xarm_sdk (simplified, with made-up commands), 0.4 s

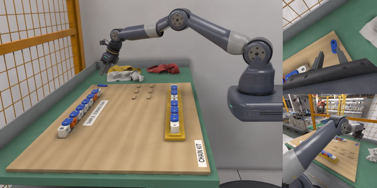R 796 -237 96, 46 -12 -88, -25 -97 0, 42. Base. Camera 398 1256 422, 13 -95 -29, -99 -12 -5
arm.set_servo_cartesian([796.4, -237.2, 95.6, 179.9, -28.4, -14.3])
arm.set_gripper_position(323)
base.move(0.0, 0.0, 0.0)

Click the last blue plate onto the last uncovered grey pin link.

arm.set_servo_cartesian([816.8, -259.9, 71.4, 180.0, -30.3, -19.7])
base.move(0.0, -0.1, 0.0)
